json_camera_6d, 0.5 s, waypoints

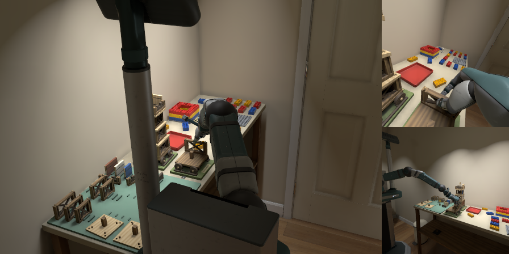R 24 61 1738, -38 71 59, 44 -42 79, 1, tips 16 35 124, 16 57 125, 7 45 63. Base. Camera 931, -3 -90 -44
{"arm": {"position": [0.024, 0.061, 1.738], "rotation": [-0.816, -0.557, 0.152, 0.437, -0.424, 0.793], "gripper": 0.001, "thumb": [0.016, 0.035, 0.124], "index": [0.016, 0.057, 0.125], "middle": [0.007, 0.045, 0.063]}, "base": [0.000, 0.000, 0.000]}

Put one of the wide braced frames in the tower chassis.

{"arm": {"position": [0.026, 0.066, 1.741], "rotation": [-0.816, -0.557, 0.153, 0.437, -0.423, 0.794], "gripper": 0.000, "thumb": [0.016, 0.045, 0.121], "index": [0.018, 0.048, 0.122], "middle": [0.007, 0.045, 0.063]}, "base": [0.000, 0.000, 0.000]}
